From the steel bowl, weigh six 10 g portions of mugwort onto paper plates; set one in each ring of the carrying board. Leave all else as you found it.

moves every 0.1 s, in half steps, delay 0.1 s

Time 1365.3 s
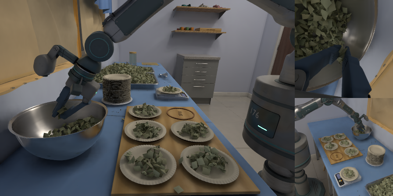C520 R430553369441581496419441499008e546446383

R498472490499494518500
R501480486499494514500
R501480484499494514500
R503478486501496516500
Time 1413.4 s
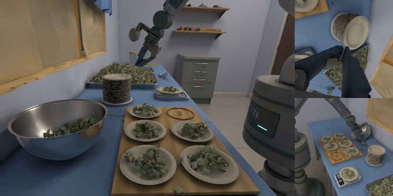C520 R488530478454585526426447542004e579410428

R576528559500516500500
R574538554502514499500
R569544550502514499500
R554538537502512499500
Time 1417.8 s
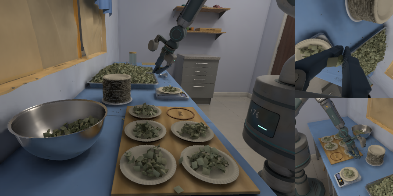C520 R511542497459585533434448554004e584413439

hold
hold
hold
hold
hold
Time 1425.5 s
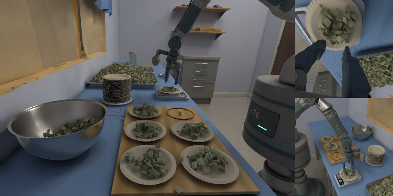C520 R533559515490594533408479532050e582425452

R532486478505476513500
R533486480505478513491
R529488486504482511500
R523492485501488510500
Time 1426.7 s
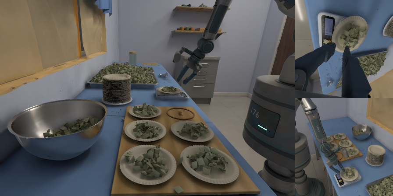C520 R550556506453585522412452500025e601415457

R536512496489486523500
R536512495488486523496
R536512493488486523500
R534514492485486525497
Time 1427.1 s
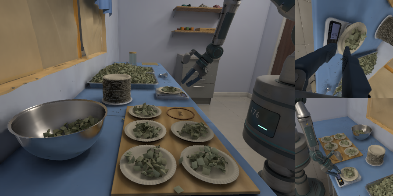C520 R557559506439578510421439497021e609420466

R534512493485486527500
R532512492486488524500
R522506494492492514500
R508500496496496506500
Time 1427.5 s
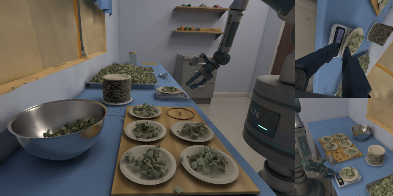C520 R563562504426568497433426497018e619428475

R500496498
hold
hold
hold
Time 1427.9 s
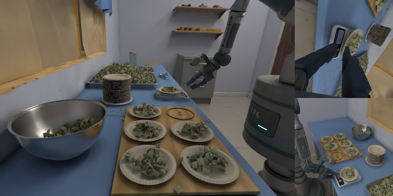C520 R564562504426567496433426497018e620430477

R500498498
R492496494500506510500
R481496487501510520500
R476496485501512526500
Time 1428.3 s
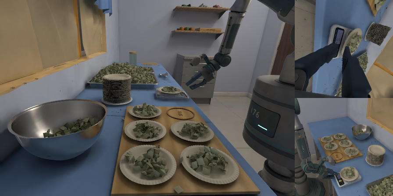C520 R562562504423564497436423499018e620430477

R474494486502514528500
R476494486500514528500
R478496487501512526500
R487496491501508518500
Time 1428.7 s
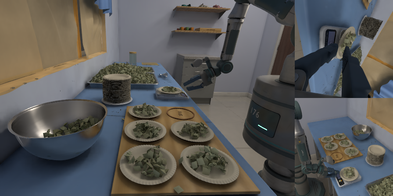C520 R557562501413549505451413503018e619436481

hold
hold
hold
hold
R492516501
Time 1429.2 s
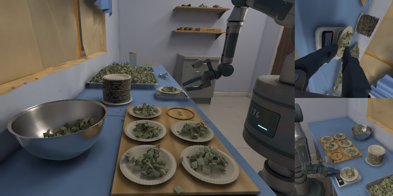C520 R556562501410544508456410504018e618440482

R482532502
R474532500
R472514501
R472500501
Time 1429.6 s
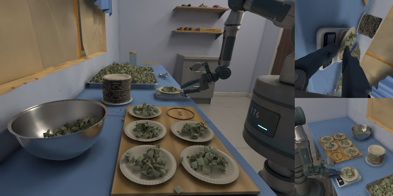C520 R553567501410544507456410504018e615445484

R474496500
R482490502
R492486499
R498482500
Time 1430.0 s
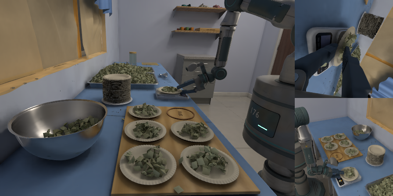C520 R547567502410544507456410504018e611445483

R498484498
hold
hold
hold
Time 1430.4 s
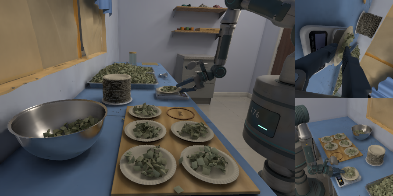C520 R546564502410544507456410504018e611443482

R502496500502500500482
hold
hold
hold
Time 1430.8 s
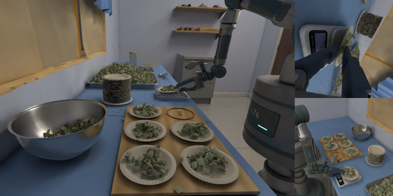C520 R546564502411544508456410504003e611443482

hold
hold
hold
hold
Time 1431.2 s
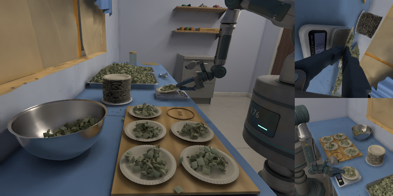C520 R546564502410543508457410504003e611443482

hold
hold
R504484498501500512500
R504468498502500526500
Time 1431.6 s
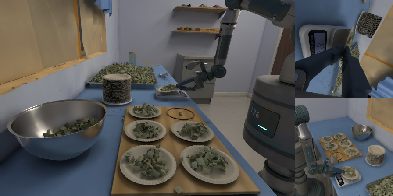C520 R546564502410543508457410504003e611443482

R506460497503500534500
R504460498503500534500
R504472498502500524500
hold
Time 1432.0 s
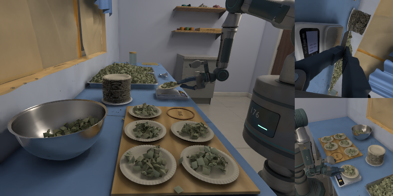C520 R547558502404526509474403502002e614448485

hold
hold
hold
hold
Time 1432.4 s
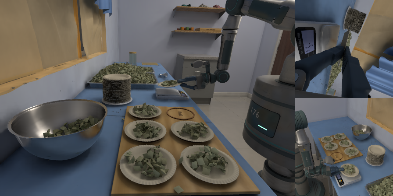C520 R547557502403521509479402502002e614449486

hold
hold
hold
hold
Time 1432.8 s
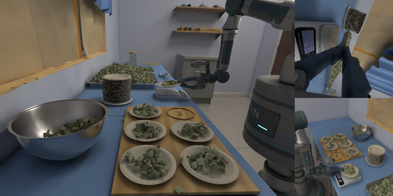C520 R547557502403521509479402502002e614449486

hold
hold
hold
hold
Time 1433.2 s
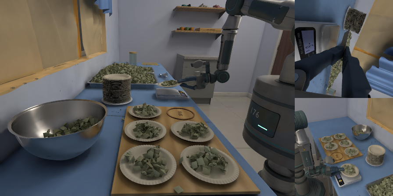C520 R547557502403521509479402502002e614449486

hold
hold
hold
hold
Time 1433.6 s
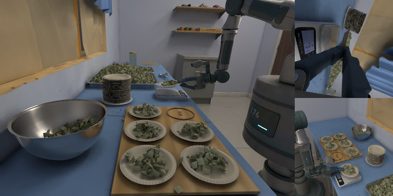C520 R547557502403521509479402502002e614449486

hold
hold
hold
hold
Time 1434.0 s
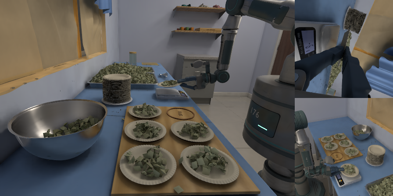C520 R547557502403521509479402502002e614449486

hold
hold
hold
hold
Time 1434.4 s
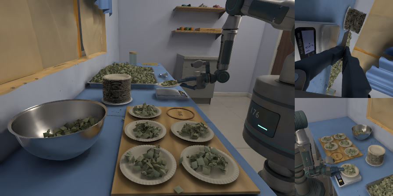C520 R547557502403521509479402502002e614449486

hold
hold
hold
hold
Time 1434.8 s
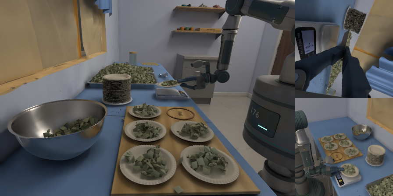C520 R547557502403521509479402502002e614449486

hold
hold
hold
hold
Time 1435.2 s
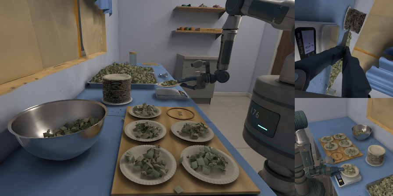C520 R547557502403521509479402502002e614449486

hold
hold
hold
hold
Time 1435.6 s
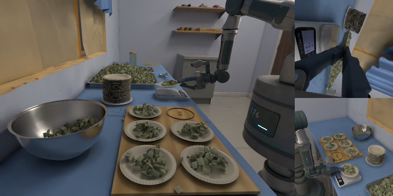C520 R547557502403521509479402502002e614449486

hold
R501488470501496506500
R502480440501492512500
R501478418501488514500
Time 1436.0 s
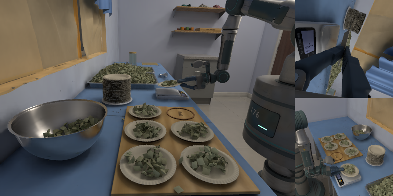C520 R547556500402520508480402502002e614449485

R500484414501484514500
R499492410499478510500
R497498404498476506500
R499502400500472502500
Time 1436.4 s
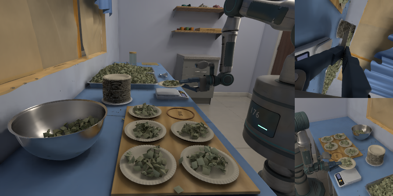C520 R547553483401512498488401500002e612451486

R499506398500470500500
R506508398500470500500
R509510398500470500500
R514510399500470502500
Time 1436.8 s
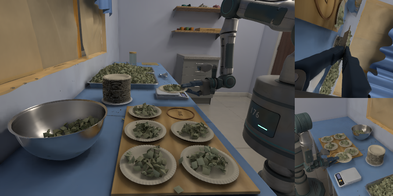C520 R547555464403511480489401498002e608454485

R517508399500468500500
R524508401500468500500
R525508407500470500500
R519506439500480500500
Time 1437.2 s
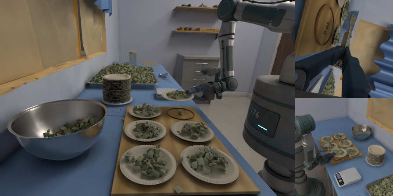C520 R550557444409511460490401496002e604457485

R510500474500490500500
hold
hold
hold
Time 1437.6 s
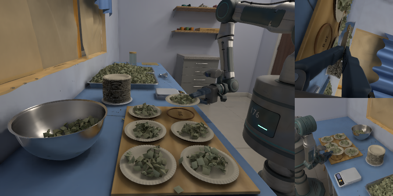C520 R552558436413511452490401495002e603459485

hold
R501498498
hold
hold
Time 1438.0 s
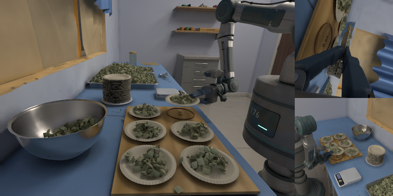C520 R552558436413511452490401495002e603458485

hold
hold
hold
hold
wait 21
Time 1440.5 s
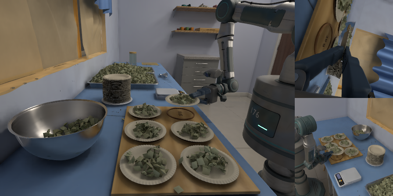C520 R552558436413511452490401495002e603459485

hold
hold
hold
hold
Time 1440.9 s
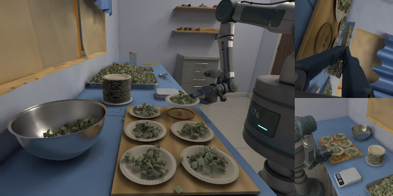C520 R552558436413511452490401495002e603459485

hold
R495524493508500486500
R488550489513500475500
R488556489512500477500
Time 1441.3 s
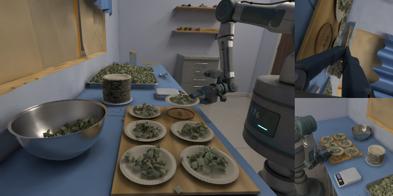C520 R552559436413514452488401493002e602458484

R495542493508500486510
R501520498509500484506
R503502499513500475515
R499492497518500471500
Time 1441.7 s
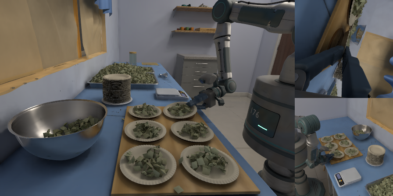C520 R550569435416528454475404487005e597458482

R498492495516500470516
R496494495516500470500
R494498494516500470507
R492502493516500470500
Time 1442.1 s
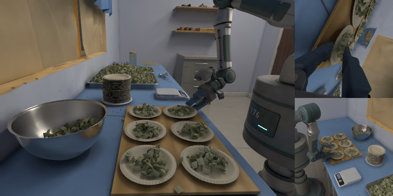C520 R549568434424550458456413476029e593442473

R494504494515500472500
R497504496510500481500
R503500499
R513500505
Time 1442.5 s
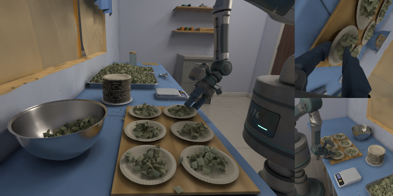C520 R548569433434566464442425468034e587432463

R525500513
R531500514
R533494515
R530456512
